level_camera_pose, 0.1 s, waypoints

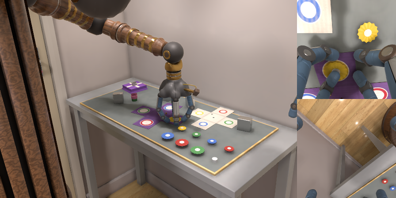R 423 356 620, 0 100 0, -65 0 76, 195, tips 0 -110 179, 109 0 179, 0 109 179, -109 0 179. L 74 566 1128, 0 100 1, -1 1 -100, 45, tips 0 32 179, 32 0 179, 0 -32 179, -32 0 179. Camera 598, -3 39 92, 100 7 0
R606589405500600500435500576195t500500500i500500500m500500500r500500500 L519642532500600501499501400045t500500500i500500500m500500500r500500500

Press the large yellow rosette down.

R606589405500600500436500576195 L519638528500600500500500400075t500515500i515500500m500481501r485500500
